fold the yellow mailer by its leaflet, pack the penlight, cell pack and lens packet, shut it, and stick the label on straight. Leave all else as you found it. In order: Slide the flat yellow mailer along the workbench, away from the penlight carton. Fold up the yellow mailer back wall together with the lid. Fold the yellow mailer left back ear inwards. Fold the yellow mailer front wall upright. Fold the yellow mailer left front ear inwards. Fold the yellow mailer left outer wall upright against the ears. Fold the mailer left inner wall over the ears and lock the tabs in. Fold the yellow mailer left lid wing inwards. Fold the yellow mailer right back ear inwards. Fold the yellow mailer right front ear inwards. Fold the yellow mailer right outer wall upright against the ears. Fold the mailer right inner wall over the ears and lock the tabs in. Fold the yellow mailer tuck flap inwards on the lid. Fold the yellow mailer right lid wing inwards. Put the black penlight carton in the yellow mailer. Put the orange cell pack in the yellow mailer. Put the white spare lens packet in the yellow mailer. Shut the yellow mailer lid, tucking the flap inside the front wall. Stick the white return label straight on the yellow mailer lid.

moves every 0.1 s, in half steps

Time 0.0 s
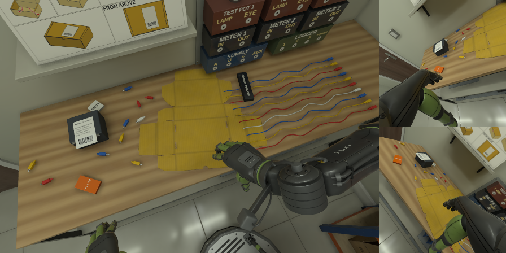C565 R525633277500600499437501578096t515488623i521606624m504606625r487607622l472604602e612593288 L453643232500600500563500423096t515512623i521394624m504394625r487393622l472396602e441626149

R502498499 L502498499
Lt507496501i500497499m500499500
Lt537473501i501491496m500491499r500496499
Lt558443487i503475486m500478495r498487495l497496497
Lt550418467i505470479m500461483r496472485l494491493
Lt510413453i505473478m500465479r496470480l490484486
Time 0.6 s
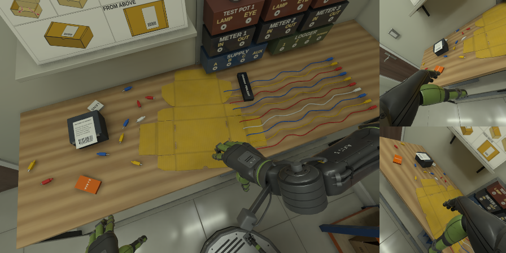C565 R525633277500600499437501578096t515488623i521606624m504606625r487607622l472604602e611593288 L453643232500600500563500423073t575459612i524373613m504369620r486378616l470393601e441626149

Lt485439464i503484485r497479484l491484485
Lm500491491r498490490l494489489
Lt487490495r499495495l497495494
Lt492496499l498497496
R502494499 L502494499i500499498l499497496
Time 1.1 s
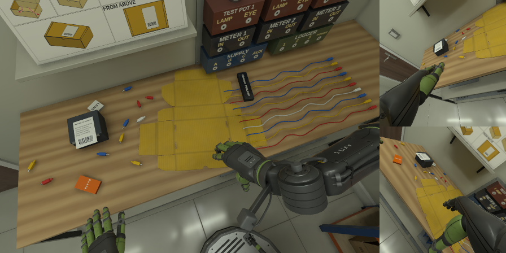C565 R525633277500600499437501578096t515488623i521606624m504606625r487607622l472604602e611593288 L453643232500600500563500423031t558398576i527357598m504346602r482355597l461379588e441626149

R502482499e500484500 L502482499l499498497e500484500
R502468499e500468500 L502466499t499499499l500498497e500468500
R502454499e500460500 L502454499t500499499i500500499l500499499e500458500
R502450499e500458500 L502450499t500499499i500500499l500498498e500458503
R502450499e500458500 L502450499l499498497e500458503
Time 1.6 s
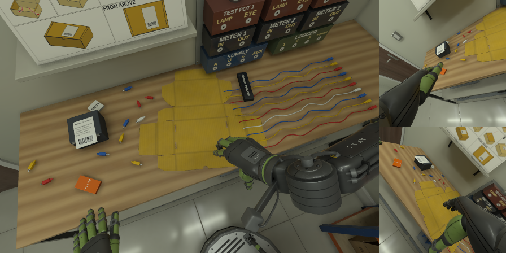C565 R524624277500600499437501578096t515488623i521606624m504606625r487607622l472604602e611584288 L453634232500600500563500423028t556396575i526360602m504346602r482355597l460377586e441617149

R502456499e500460500 L502456499i500499499e501460502
R503462498e500462500 L502462499i500496495l500499498e500462500
R503460498e500462500 L502460499t501500500l500498498e500462500
R502460499e500462500 L503460498e500462500
R502462499e498464501 L503462498t499500500e500464500
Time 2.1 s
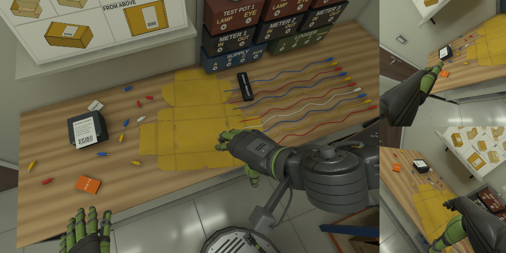C565 R525613277500600499437501578096t515488623i521606624m504606625r487607622l472604602e612573288 L453622232500600500563500423028t557397574i526360601m504346602r482355597l460377585e441606149

R502460499e498462501 L502460499t497499500i501497496l500499498e500462500
R502464499e500462500 L502464499e500462497
R502476499e501470502 L502476499t499499500e500472497
Lt501500500l499499499
Li500497496
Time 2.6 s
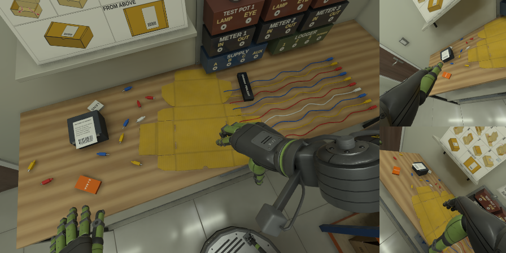C565 R524605277500600499437501578096t515488623i521606624m504606625r487607622l472604602e612565288 L453615232500600500563500423028t555396574i527360601m504346602r482355597l461378586e441598149

Lt499500500
Lt500500499l500498498
Lt501500500
B501500498
B505498488
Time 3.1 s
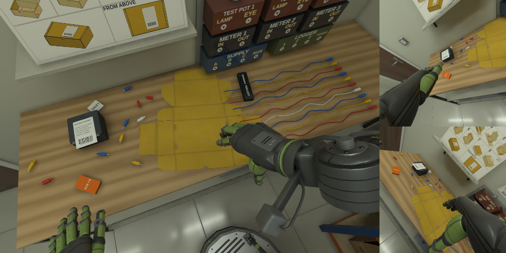C565 R525606277500600499437501578096t515488623i521606624m504606625r487607622l472604602e612565288 L453616232500600500563500422028t556396574i526360601m504346602r482355597l460376584e441598149

B512496471
B518494455
B523492443
B526490437
B526490437
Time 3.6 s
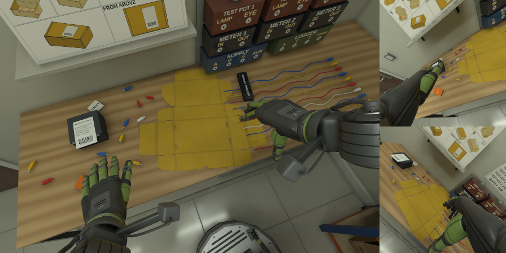C565 R541606294500600499452501588096t515488623i521606624m504606625r487607622l472604602e629565289 L462616262500600500549500413028t556396574i526360601m504346602r482355597l460376584e436599183

B523491443
B519493454
B513496469
B505498486
hold
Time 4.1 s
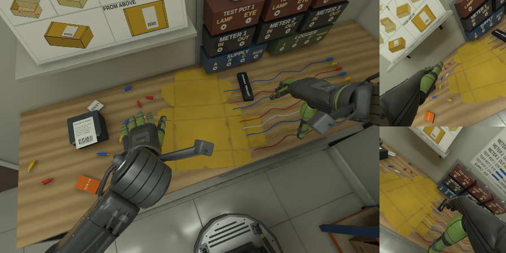C565 R557606306500600499465501594096t515488623i521606624m504606625r487607622l472604602e643565287 L475616287500600500535500406028t556396574i526360601m504346602r482355597l460376584e436598211

hold
hold
hold
hold
hold
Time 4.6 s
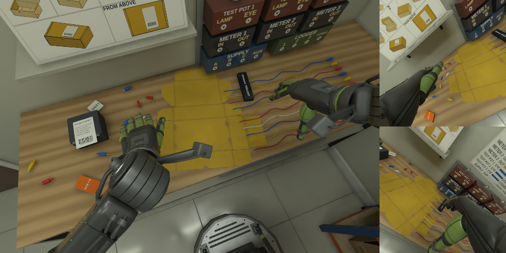C565 R557606306500600499465501594096t515488623i521606624m504606625r487607622l472604602e643565288 L475616286500600500535500406028t556396574i526360601m504346602r482355597l460376584e436598211

hold
hold
hold
R501540519497506500500 L491534519494506499500
R501582543493510497500 L480570541492512499500
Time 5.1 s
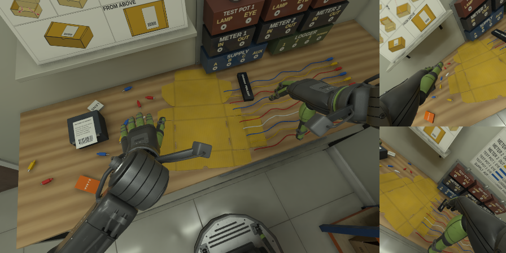C565 R557609307500600499467501594096t515488623i521606624m504606625r487607622l472604602e642567288 L474618287500600498533498406028t556396574i526360601m504346602r482355597l460376584e437600211

R500598552490512497500 L477586551489516498500
R501594550492512499500e489542515 L479584549489516498500
R502592548492512499500e488540514 L479582547490514497500
R502592545493512497500e483542514 L478580542492514499500
R502594545494512499500e480546514 L480582544490516500500
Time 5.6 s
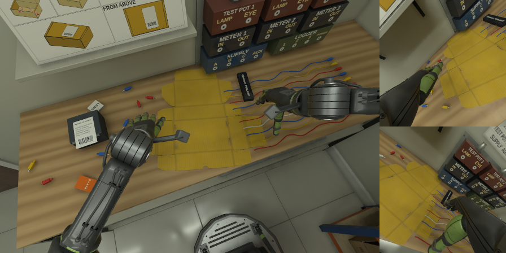C565 R557636321502599489478511597096t515488623i521606624m504606625r487607622l472604602e638579293 L467642301502599487519487403028t556396574i526360601m504346602r482355597l460376584e440608215

R502592548494512499500e475542513 L478582545490516500500
R502594548492512499500 L477582548492514499500
R502594548492512499500 L477582548492514499500
R502592548493512497500 L479582547492516499500
R502584545494510499500 L480576541492514499500
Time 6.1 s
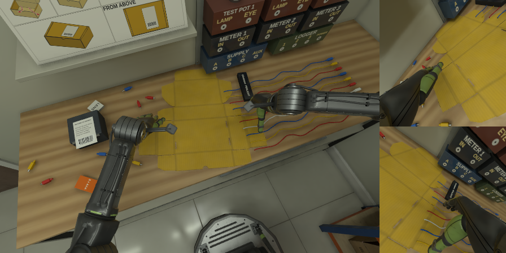C565 R557663334502598481489519598096t515488623i521606624m504606625r487607622l472604602e631592296 L461665314501597477504476403028t556396574i526360601m504346602r482355597l460376584e449615227

R501550526497506500500 L487546524496508501500
R500514507 L497512507
hold
R501496494
L500498497500500500500
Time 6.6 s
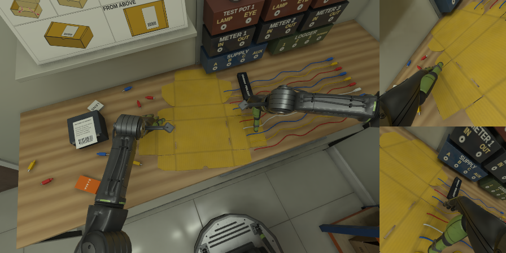C565 R557669338502598479492521597096t515488623i521606624m504606625r487607622l472604602e628596296 L459671317500597474501474403028t556396574i526360601m504346602r482355597l460376584e453617230

hold
R502508499 L503508500
R502524496e491508501 L502526499
R503532493 L502534496
R502524496 L502526496
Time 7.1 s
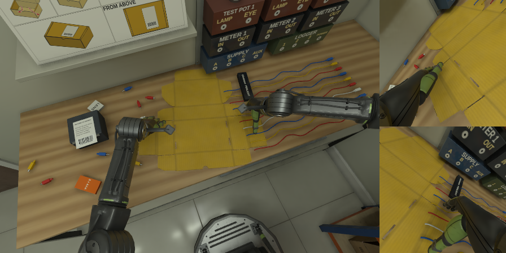C565 R557674337502598479492521597096t515488623i521606624m504606625r487607622l472604602e627597296 L459676317500597474501474403028t556396574i526360601m504346602r482355597l460376584e454619231

R500518497 L502518499
R500516497 L502516499
R502512499 L502512499
R502504499
Lm501501501
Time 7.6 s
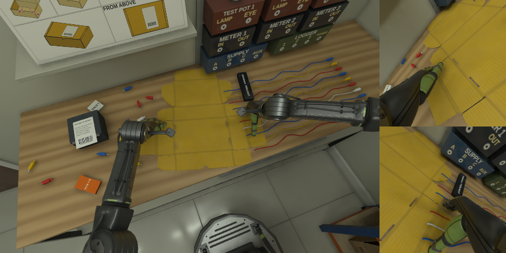C565 R557678337502598479492521597096t515488623i521606624m504606625r487607622l472604602e627600296 L459680317500597475501475403028t556396574i526359601m504346601r482355597l460376584e455620231

Li501497495
Li501496495m501501502
Li501496494
Li500497495m501502502
R500496497 Li500499499m501501501
Li500500499
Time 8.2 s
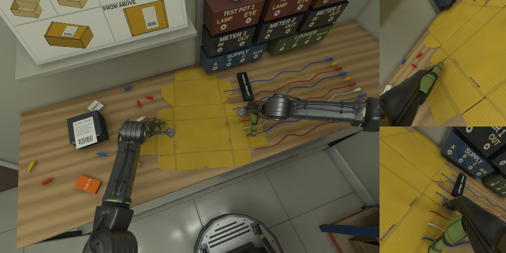C565 R557678337502598479492521597096t515488623i521606624m504606625r487607622l472604602e627600296 L459680318500597475501475403029t556396574i527358599m504345601r482355597l460376584e455620231

Li500499498m500502502
Li500499498
Lm500503503
L502500496m500504504
R502502499 L502506496
R502508499 L501510494
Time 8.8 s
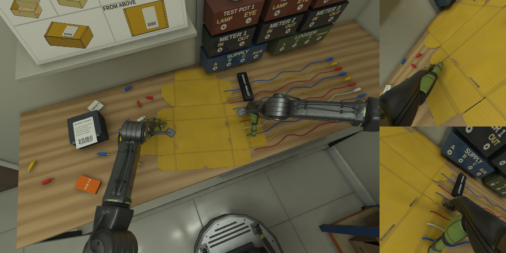C565 R557678337502598479492521597096t515488623i521606624m504606625r487607622l472604602e627600296 L459680318500597475501475403030t556396574i527357597m504345600r482355597l460376584e455621231

R500506497 L501510494
Lm501504505
R500506497 Lm501504505
hold
Lm501505506
R501504492 L509502491
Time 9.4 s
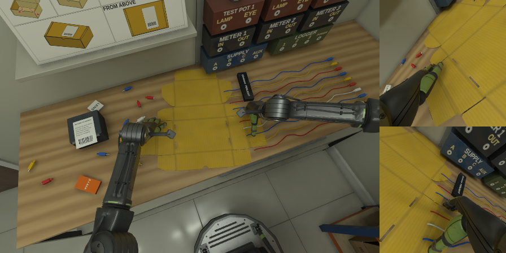C565 R557679337502598480492520598096t515488623i521606624m504606625r487607622l472604602e627600296 L459681317500597477501477403030t556396574i527357597m504345599r482355597l460376584e455621230

R502504486 L517500486m501505507
R504502485 L522500482m502506507
R506502484m501498501 L523500481e495496496
R510502486 L525500480494498499500m503507508
R514502488m500496502 L527502479494496499500m503506507
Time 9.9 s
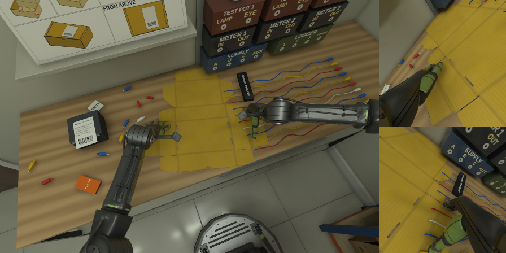C565 R558679335502598480492520598096t515488623i521606624m505609625r487607622l472604602e629600296 L465680314500597476502476403030t556396574i527357597m503346601r482355597l460376584e453621228

R517502490497498500500 L527504476m503506507
R520502491m499496501 L527504476496496501500
R521504492497498500500m499496501 L526504472496494498500
R520504493497496500500 L526504464496494498500m503507506
R520504491497494500500 L525504463494494499500
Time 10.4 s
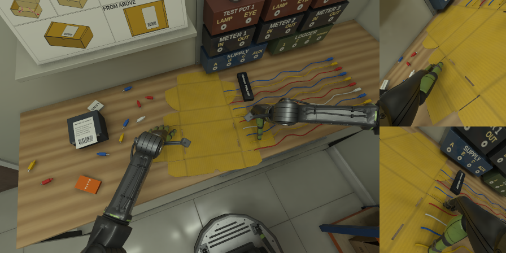C565 R562678333502598480489520597096t515488623i521606624m505606626r487607622l472604602e633600295 L471680308502597477507477403029t556396574i527357597m504347602r482355597l460376584e450623223

R523504491499492498500 L525504463494492499500m503506505
R525504490499490498500 L522504458494492499500
R524504488497490500500m498498500e517494496 L523504452494492499500m501506506
R521504481497492500500 L522504448494492499500
R518504473497492500500 L521502446494492499500m500507507
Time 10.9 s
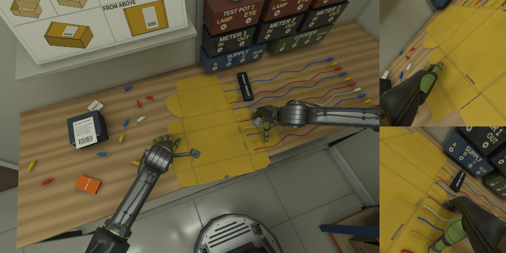C565 R567679331504598481481519596096t515488623i521606624m504606625r487607622l472604602e639598293 L477680297504597477515476404029t556396574i527357597m506348602r482355597l460376584e447624216

R515504470497490500500m499498500 L518502446494492499500m499506507
R514504471497490500500 L518504446494492499500m499506507
R514504471497492500500m500498500 L517504448496494498500m498505506
R512504469496492498500 L515504452496494498500m499504505e491496480
R511504470498492497500m501498501 L516504454494494499500m499504504
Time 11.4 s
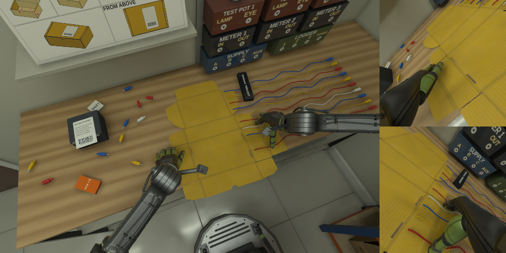C565 R570679325505598481474520594096t515488623i521606624m503607625r487607622l472604602e645598291 L482680286505597477520477405029t556396574i527357597m505348603r482355597l460376584e443625208

R509504471499492498500 L518504456494494499500
R509504471497492500500 L516504454494492499500m499504504
R509504471497492500500 L514502458
R506504481m501496501 L509502471496496498500
hold
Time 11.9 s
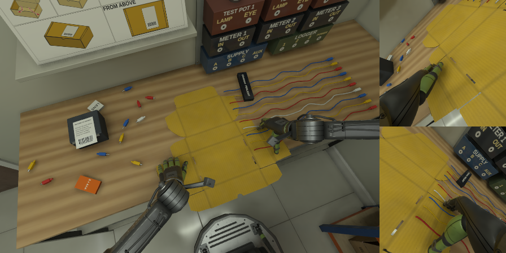C565 R573679318507598482467519592096t515488623i521606624m504607625r487607622l472604602e648598289 L486680275507597477526476406029t556396574i527357597m504346602r482355597l460376584e442625203

Rm501496501
Lm500505506
R501500494t500504501i500495501m500493500r500495500l500497502 L500498497
R501484494m500494500 L500478500
R498468494t500505501i500496501m500495500r500495500l500497502 L496458505497504500500m500504504
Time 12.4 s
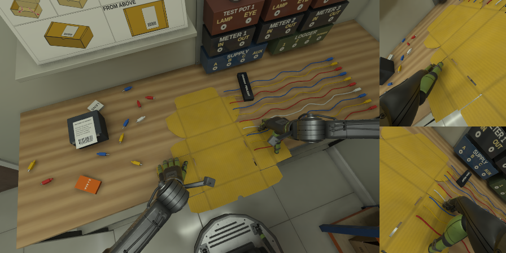C565 R573676318507598481467520592095t515492624i521601625m504601625r488602622l472602604e649597289 L486678275507597476526475407027t556396574i527357597m504350606r482355597l460376584e441625203

R485464486501500502500 L481464518506514501500m500501500
R473472472504500502500t500501500i500499500e484486509 L468488530514524502500m500497496
R459480463508498501500 L459504539520528503500m500496496
R452488456510498503500 L457510540520530503500m500497497
R445496450511500505500 L459512539520530503500
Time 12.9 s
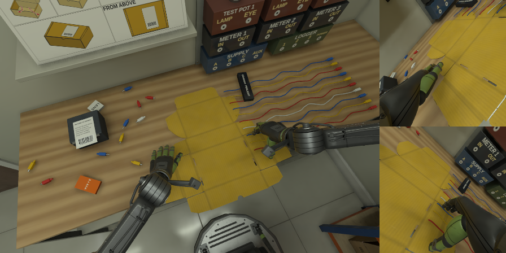C565 R563671309505599488466513593092t515493624i521600625m504600625r488601622l472601604e644596291 L476676285500599489502489401029t556396574i527357597m504347602r482355597l460376584e439622200

R446500448511500505500 L459512539520530503500
R445502446511500505500 L459512539520530503500
R442502446512500504500e432516519 L459512539520530503500
R443502447512500504500 L458512537520530503500
R443502447511498505500 L458514537520530503500
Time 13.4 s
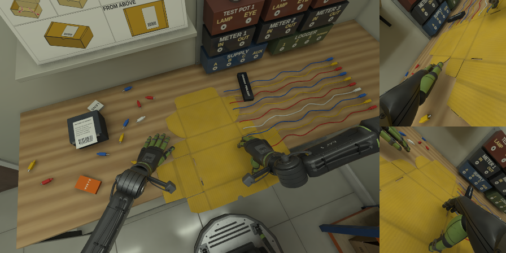C565 R547672295501600498466502594092t515493624i521600625m504600625r488601622l472601604e628601296 L464680297496600507473506404029t556396574i527357597m504347602r482355597l460376584e438621199

R445504446511498505500 L459514539520530503500
R445502446512500504500e418526502 L459512539520528503500
R445502446512500504500e414524497 L457512540521528505500
R445502446511500505500e415524491 L457514540521530505500
R446502448511500505500e416522486 L459514539518532504500
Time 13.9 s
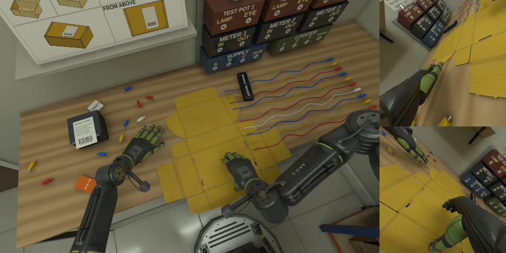C565 R530673281497600509466490593092t515493624i521600625m504600625r488601622l472601604e605609296 L452685309498597526447521418029t556396574i527357597m504347602r482355597l460376584e442624205

R451504451512498504500 L464512535518530504500
R471514469516498506500 L485514523512518504500
R492526489517500507500 L503518508
R503530498519500509500 L510514503501500502500
R505530497520500508500 L510514500
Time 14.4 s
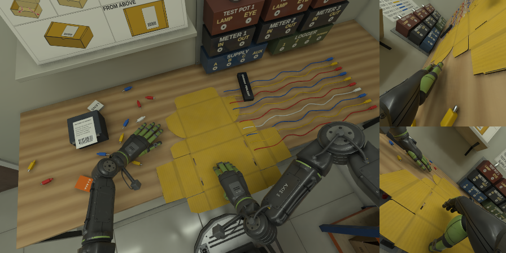C565 R525679276491596525466473590093t516493624i521600625m504600625r488601622l472601604e593616291 L449689314500595533438526426029t556396574i527357597m504347602r482355597l460376584e448630212

R503530498520500508500 L510516500
R502528499519500506500 L511516502
R502516499511498505500 L525508512
L541500520
R504500499 L548496523
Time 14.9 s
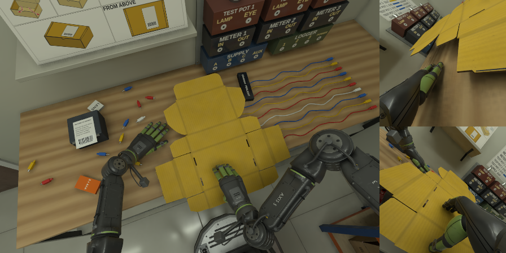C565 R524683276487593535467463587093t515493624i521600625m504600625r488601622l472601604e590621288 L456692318500595532439526425029t556396574i527357597m504347602r482355597l460376584e451632215

L548496523e510498517
L548496523e509496520
L547496521e512498521
Rt499501501 L548496523
L548496523
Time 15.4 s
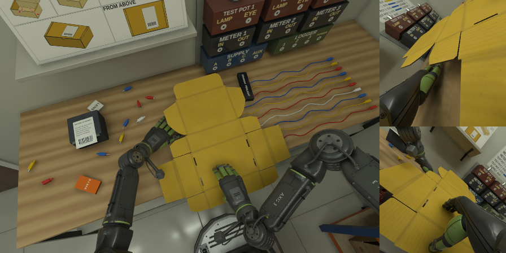C565 R524684276487593535467463587092t515493624i521600625m504600625r488601622l472601604e590621288 L468692324500595532439526425029t556396574i527357597m504347602r482355597l460376584e454632220

L548498523
R502498499499502498500e506508498 L544496520
R501488502488502494500e521504505 L528496512
R502480506476500490500
R500476507470500489500 L503496498
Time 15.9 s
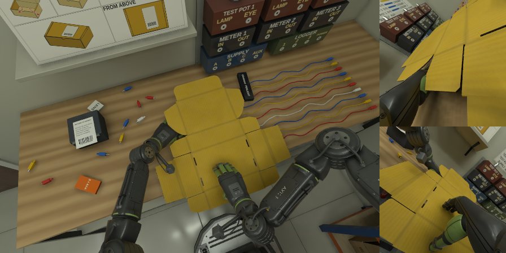C565 R525681277492597523466476591092t515494625i521600625m504600625r488601622l472601604e594621290 L475692328500595532439526425029t556396574i527357597m504347602r482355597l460376584e457632224

R501474504469498490500
R513474501477490492500t500499500
R528476495487482495500
R540480494493474497500
R547482494497468500500e566464517 L503494498
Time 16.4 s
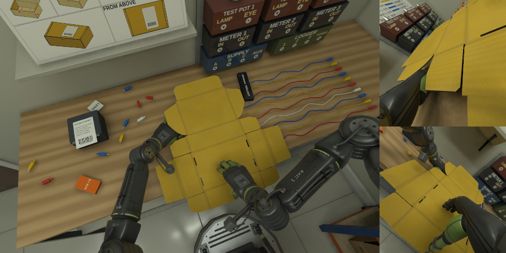C565 R531675276496600507450492587092t515493625i521600625m504600625r488601622l472601604e605614294 L475692328500595532439526425029t556396574i527357597m504347602r482355597l460376584e457632224

R550484491500466500500e569460515
R545484490501468502500
R528488495501480502500
R510496497
hold
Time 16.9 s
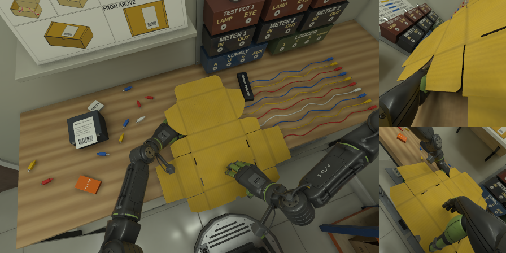C565 R538673275494600507435491576092t515493625i521600625m504600625r488601622l472601604e618607296 L476692328500595532439526425029t556396574i527357597m504347602r482355597l460376584e457632224

hold
hold
L502496499
Rt505503501i500503499m500501500
Rt533523500i501510497m500508500r500504499
Rt556551488i503528486m500525496r499515496l498504498
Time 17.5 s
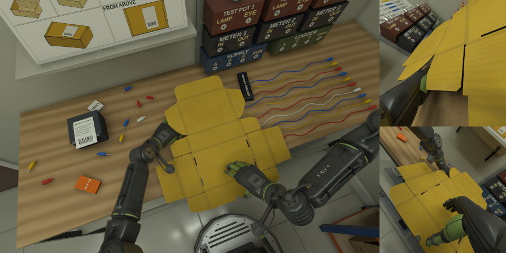C565 R538673275494600507435491576087t536505626i521607623m504606625r487603621l472601604e618607296 L475692328500595532439526425029t556396574i527357597m504347602r482355597l460376584e457632224

Rt552576468i505535477m500540486r497528489l493512492
Rt516583454i505531476m500538482r496534481l490519484
Rt490562462m500523485r496528481l491517484
Rt480533479m500510491r498514489
Rt486513493m500506493r499506494
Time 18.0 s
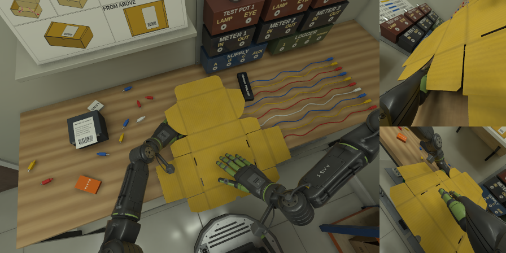C565 R538673275494600507435491576031t562600576i527643597m504649606r483643600l461620590e618607296 L475692328500595532439526425029t556396574i527357597m504347602r482355597l460376584e457632224

Rt491505498
R505512504505496504500m500503498l499503496
R510538510510488510500t497501499
R513558515513484515500
R515562518517482517500e544536483
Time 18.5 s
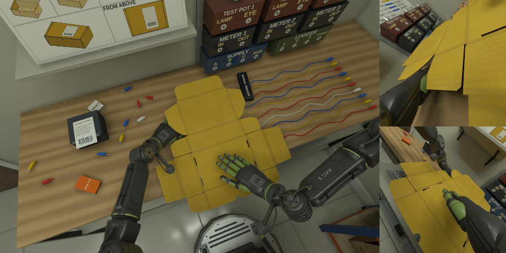C565 R539682278485598514430480569030t555604574i527644597m504653602r483645598l461620589e624612294 L475692328500595532439526425029t556396574i527357597m504347602r482355597l460376584e457632224

R515558514516484516500e537532483
R511548509511488512500t500501500e528530485
R506538505507492507500e516524488
R504528502e504516492
R502524499
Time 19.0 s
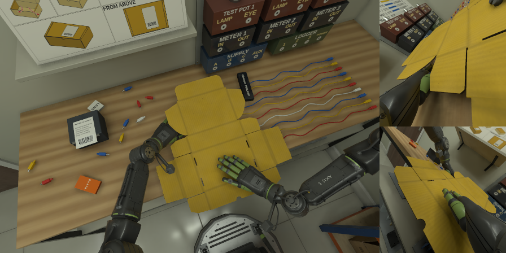C565 R541693280476595521427468560031t555604574i527644597m504656600r482646596l461620588e630619291 L475692328500595532439526425029t556396574i527357597m504347602r482355597l460376584e457632224

R500524497t501499500m501498502
R502520496
R503514498t500499500m501496504
Rm502495506r500497504l500502497
R502510496m502495506
